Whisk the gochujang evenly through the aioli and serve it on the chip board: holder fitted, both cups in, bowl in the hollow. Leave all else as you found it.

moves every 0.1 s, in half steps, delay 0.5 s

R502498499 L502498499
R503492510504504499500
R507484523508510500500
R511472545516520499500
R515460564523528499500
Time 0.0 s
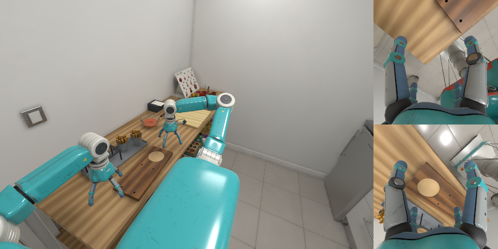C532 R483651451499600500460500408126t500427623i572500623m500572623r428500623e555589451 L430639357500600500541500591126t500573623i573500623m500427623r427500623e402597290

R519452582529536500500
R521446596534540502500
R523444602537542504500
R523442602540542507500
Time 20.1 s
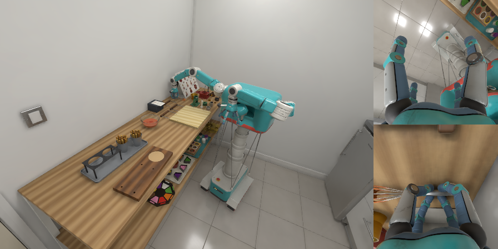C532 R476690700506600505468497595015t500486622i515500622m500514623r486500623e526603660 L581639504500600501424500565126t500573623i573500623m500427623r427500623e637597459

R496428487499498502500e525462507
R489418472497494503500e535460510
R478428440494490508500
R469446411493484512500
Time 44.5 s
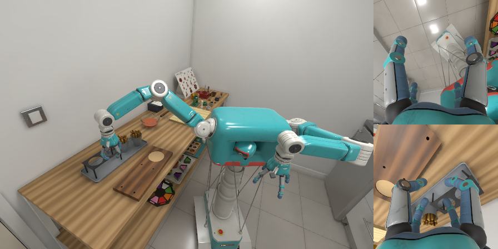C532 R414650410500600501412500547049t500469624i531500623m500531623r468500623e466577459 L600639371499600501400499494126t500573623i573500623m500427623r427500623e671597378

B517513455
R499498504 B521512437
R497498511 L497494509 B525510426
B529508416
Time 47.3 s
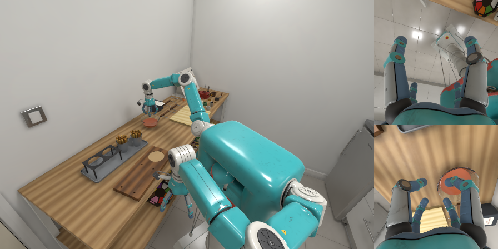C532 R439650527500600500495500600049t500469624i532500623m500531623r468500623e506578506 L501639347500600501444500583126t500573623i573500623m500427623r427500623e543597288

R491498484500492500500 B500500500
R481500466500480500500
R473502446500468500500
R460502422500458500500
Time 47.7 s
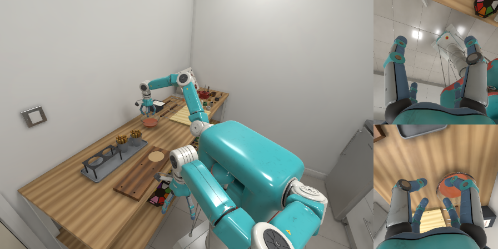C532 R436649524500600500493500600049t500469624i532500623m500531623r468500623e503578504 L502639346500600500442500581126t500573623i573500623m500427623r427500623e545597288

R451504406499450498500
R447504401500446500500
R446504399498444501500
R446504397498444501500
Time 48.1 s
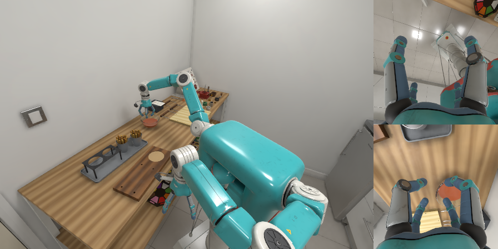C532 R434650520500600500483500599049t500469624i532500623m500532623r468500623e503578504 L503639346500600500442500581126t500573623i573500623m500427623r427500623e546597288

R446504397498444501500
R446506397499444498500
R446506397499444498500
R445506395498444501500
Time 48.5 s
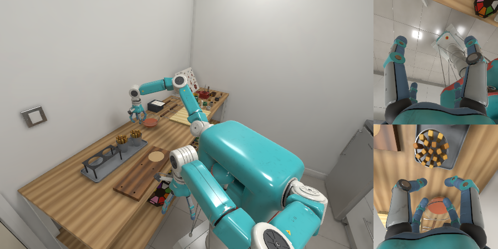C532 R424651501500600501452499587049t500469624i532500623m500532623r468500623e495583504 L502639345500600501442500581126t500573623i573500623m500427623r427500623e546597288

R447504395498444501500
R447504395500442500500
R447504395500442500500
R448504399500444500500e441518403
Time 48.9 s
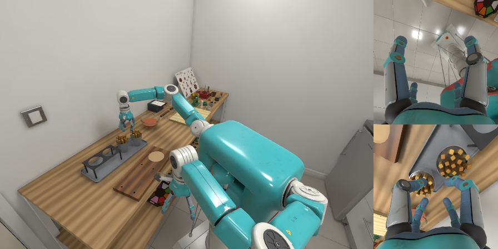C532 R411652476501600500416500554049t500469624i532500623m500532623r468500623e480599504 L502639345500600501442499581126t500573623i573500623m500427623r427500623e545597288

R456502409500450500500e456498409
R462500424498458501500e467492420
R474502447498470501500
R484500467501480502500
